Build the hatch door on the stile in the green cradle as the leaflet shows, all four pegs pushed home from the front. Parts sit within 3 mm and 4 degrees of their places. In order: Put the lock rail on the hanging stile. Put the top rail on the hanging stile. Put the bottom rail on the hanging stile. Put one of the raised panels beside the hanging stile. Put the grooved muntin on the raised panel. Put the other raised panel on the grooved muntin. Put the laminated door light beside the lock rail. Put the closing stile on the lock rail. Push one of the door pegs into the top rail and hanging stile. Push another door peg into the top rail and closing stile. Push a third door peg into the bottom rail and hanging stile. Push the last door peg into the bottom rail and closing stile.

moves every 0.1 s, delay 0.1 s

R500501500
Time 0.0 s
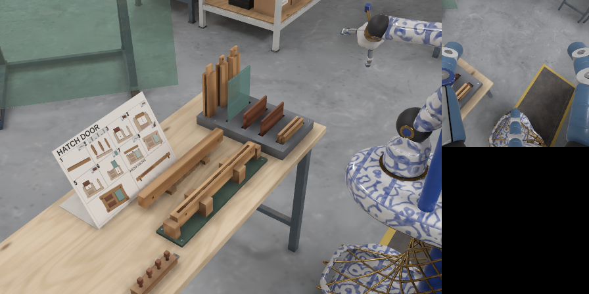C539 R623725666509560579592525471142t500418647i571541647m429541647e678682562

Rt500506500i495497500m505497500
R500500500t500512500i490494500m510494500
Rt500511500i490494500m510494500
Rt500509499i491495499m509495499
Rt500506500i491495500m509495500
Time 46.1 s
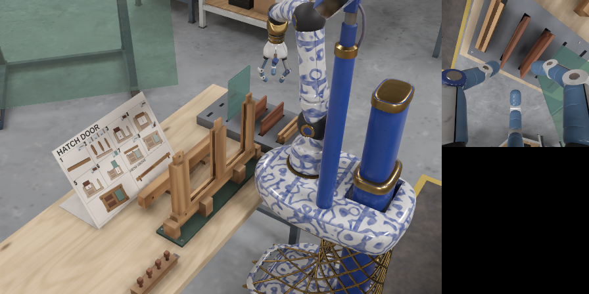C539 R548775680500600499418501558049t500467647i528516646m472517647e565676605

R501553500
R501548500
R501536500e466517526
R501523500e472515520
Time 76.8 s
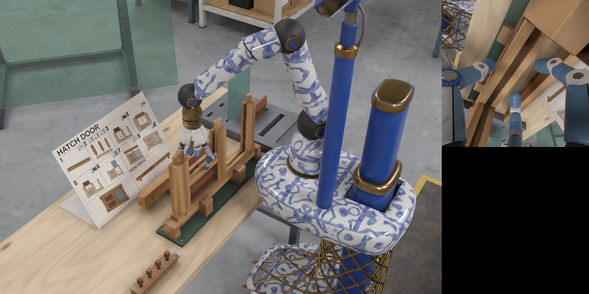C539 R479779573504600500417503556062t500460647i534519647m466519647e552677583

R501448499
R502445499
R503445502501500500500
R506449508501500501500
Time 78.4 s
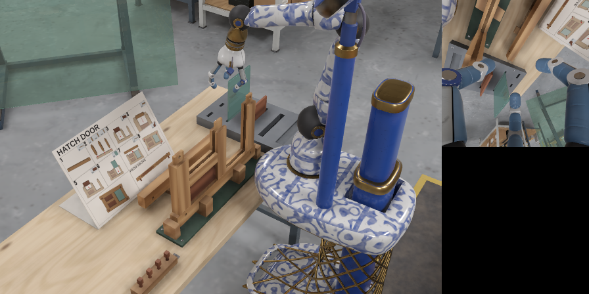C539 R505743632482598511419479555059t500463647i533519647m467519647e598676595

R525501550500501499500t500504500i496497500m504498500
R525501551499500498500t500507499i491495498m508495498
R525501551499500496500t500502500i498499500m501499500
R525502550498501495500
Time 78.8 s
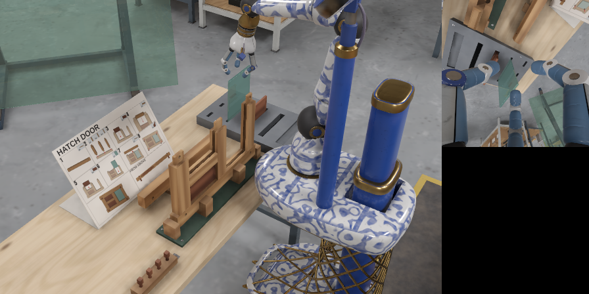C539 R514743654485598509419483555045t500469646i526515646m474515646e593675595

R524504549498501494500
R524506549498500494500t500499500
R523512548498500494500
R521521546498500494500
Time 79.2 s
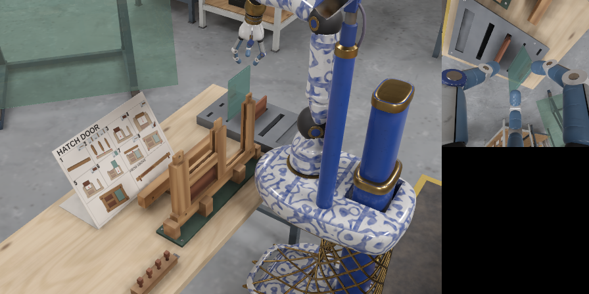C539 R524746675493600503418492556049t500467646i528516647m471516647e571674598

R518532540499500495500
R515542533499501496500
R512549523500501497500
R508555515500500498500e456525530
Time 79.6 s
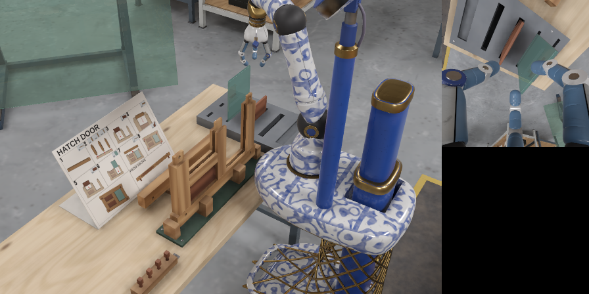C539 R530762689499600500418499557050t500467646i528517647m471516647e551680608

R504556507501500499500
R502557502
R502554499
R501549499
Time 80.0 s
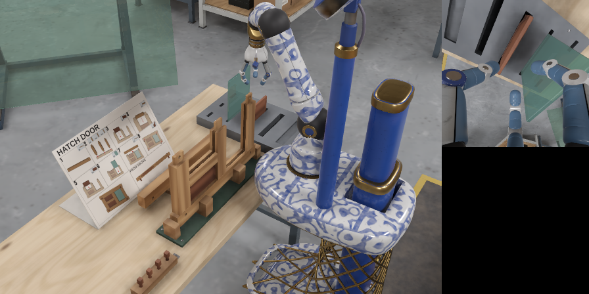C539 R531785691499600499418500557050t500467646i528517647m471516647e542686616

R501537499
R501523499
R502511499
hold
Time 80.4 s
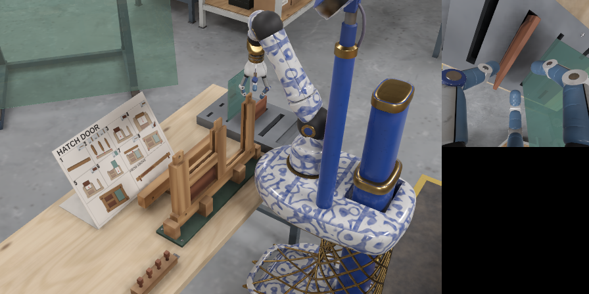C539 R531796692499600500418500557050t500467646i528517647m471516647e539689620

hold
R501500499
R501501499
R501507499
R501514499500500499500
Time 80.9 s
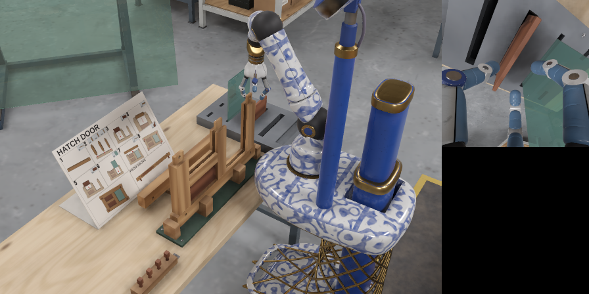C539 R531798691499600500418499557050t500467646i528517647m471516647e538689620

R501522499e478521515
R501528499e478523517
R501529499e480523519
R502526499e483522518
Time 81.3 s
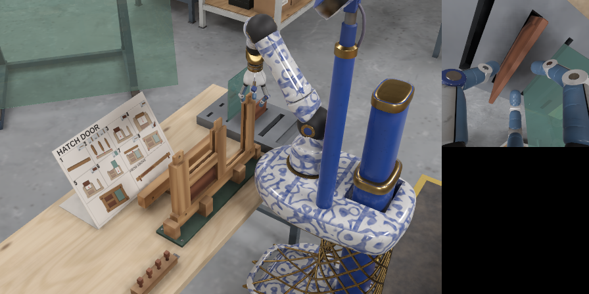C539 R531808691500600500418500557050t500467646i528517647m471516647e534694624

R502521499
R502515499t500502500i498499500m502499500
R501508499t500508500i493496500m507496500
R501504500t500512500i490494500m510494500
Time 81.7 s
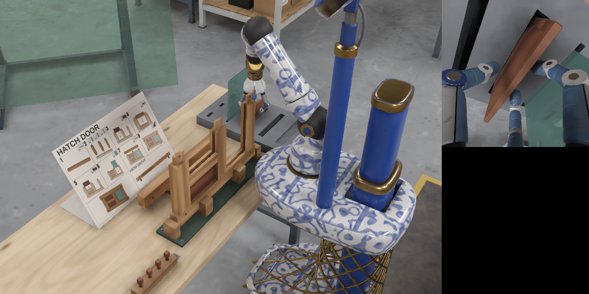C539 R531815691500600500418500557045t500470647i526515647m473515647e532697627

Rt500503500i498499500m502499500
R501501499t500507497i491494496m510495496
R501501499t500502500i498499500m502499500
R501502499t500503501i497498501m503498501
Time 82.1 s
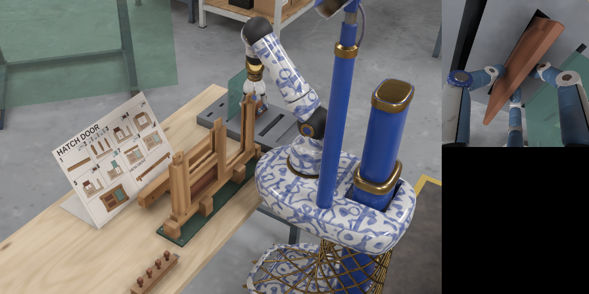C539 R531816691500600500418500557027t500477646i519511645m482511645e532697628

R502502500t500497501i499499501m496501501
Ri497497500
Rt500508497i492495496m508495496
R501501499t500520492i480488488m523487488
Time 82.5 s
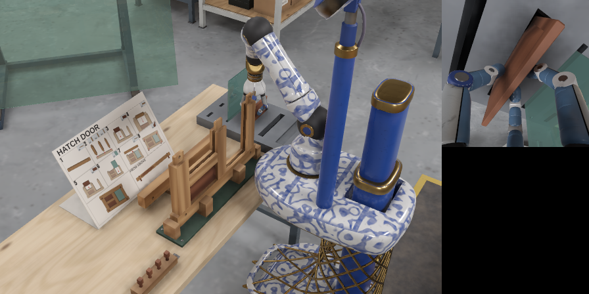C539 R531816691500600500418500557027t500476646i516510646m480511646e532697628

Rt500529485i471483478m532482478
Rt500529484i474481479m526482480
R501498499t500530483i483482485m516483487
R501490499t500529484i481483483m519484484
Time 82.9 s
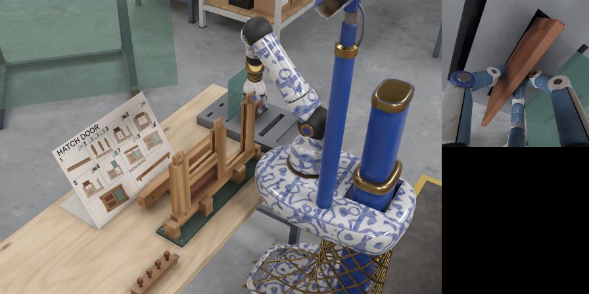C539 R531816691500600500418500557012t500479646i505509641m494509641e532697628

R501480499t500528484
R502466499t500527485i482484484m518484484
R502453499t500525486i483484485m516485486
R502446499t500525487i484485486m516485487
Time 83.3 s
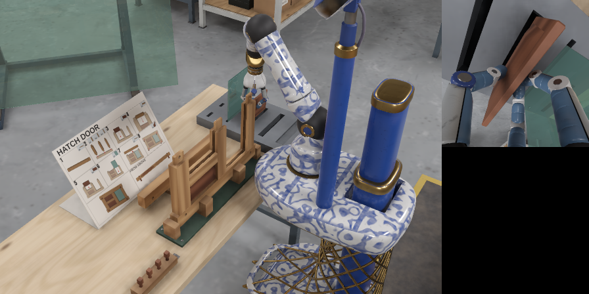C539 R531803691500600500418500557012t500479646i505509642m494509641e536691622

R502444499t500524487m515485487e502493487
R501443499i485485487
R501443499
R502443499t500524488m514486488
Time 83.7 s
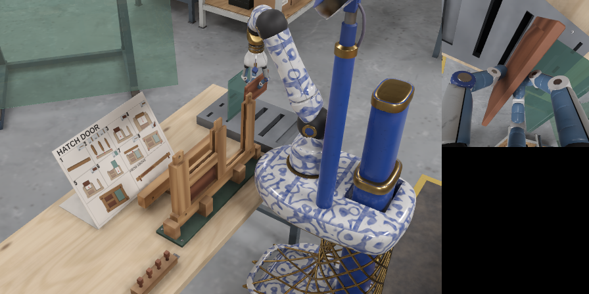C539 R531779691500600500418500557012t500479646i505509642m494509641e544684613

R501443498
R499443495
R498444490t500523488i486486488e496501498
R495447482499501500500m514486489
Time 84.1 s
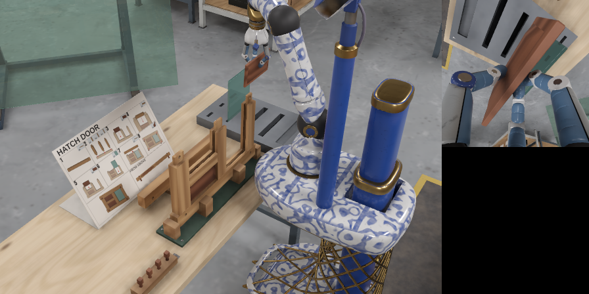C539 R530755690500600500418500557012t500479646i505509642m494509641e551679607

R490451474i487486489
R486458465m513487489
R483467457
R480477450t500522489i487487489
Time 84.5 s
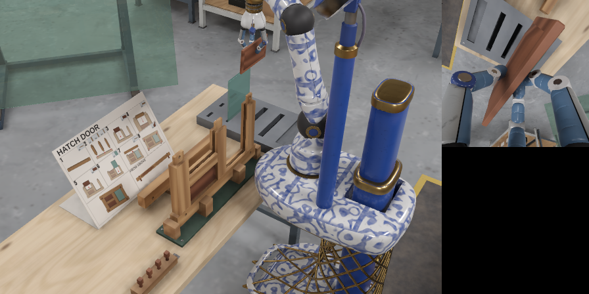C539 R524738677500600500418500557012t500479646i506509642m494509641e563675599

R479485446499500500500m513487490
R478493444498500499500
R478498444
R477500444m512487490
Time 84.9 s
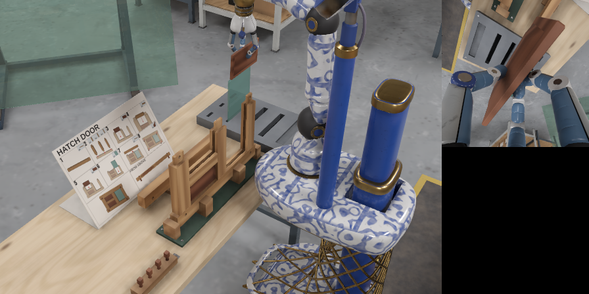C539 R514734656501600500418501557012t500479646i506509642m494509642e578673596

R478500445i488487490
R478501445
R478502445
R477501445
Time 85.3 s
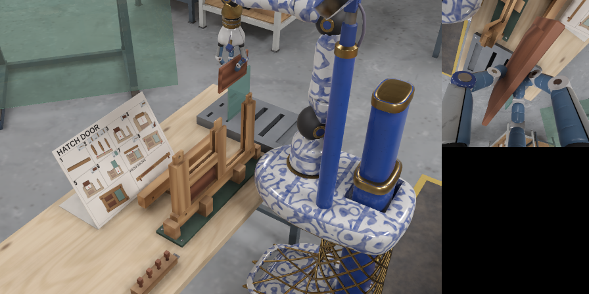C539 R505734634501600500418501557012t500479646i506509642m494509642e583674596

R477501445
R477502445
R478502445
R478501445
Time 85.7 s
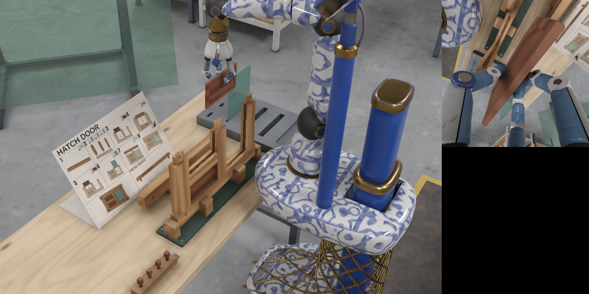C539 R495734612501600500418501557012t500479646i506509642m494509642e579673595

R477501445498500499500
R477501445
R478502446
R480502449
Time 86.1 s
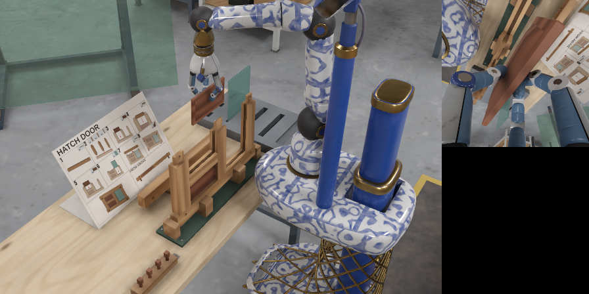C539 R485734590503600499418503558012t500479646i506509642m494509642e570673590

R481501454
R486501464
R492502477e472506484
R498501488
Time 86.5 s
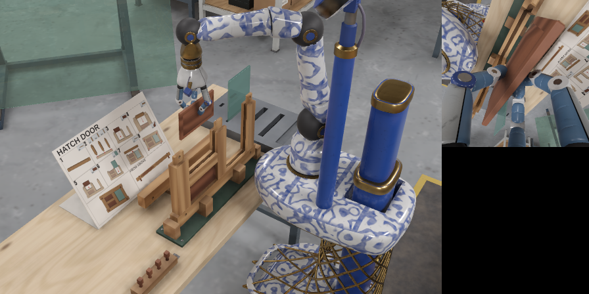C539 R478735576503600499418503558012t500479646i506509642m494509642e562675585

hold
hold
hold
R506505496500499499500
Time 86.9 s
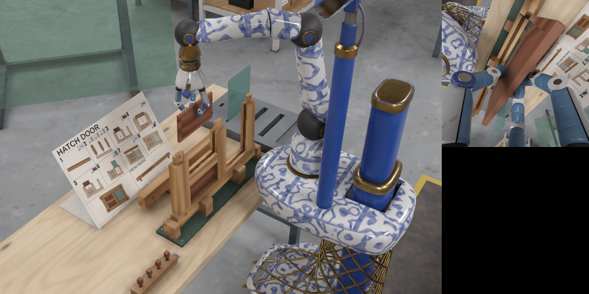C539 R478735575502600498418503557012t500479646i506509642m494509642e562675584

R509509494501499498500
R508512495
R505514497
R503515498500500499500
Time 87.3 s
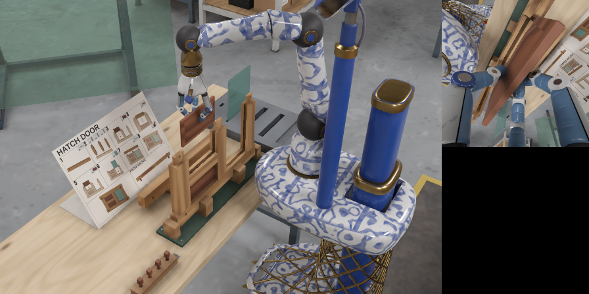C539 R480740573504600499418504557012t500479646i506509642m494509642e563674584

R503515499
R502515499
R502514499
R502511499
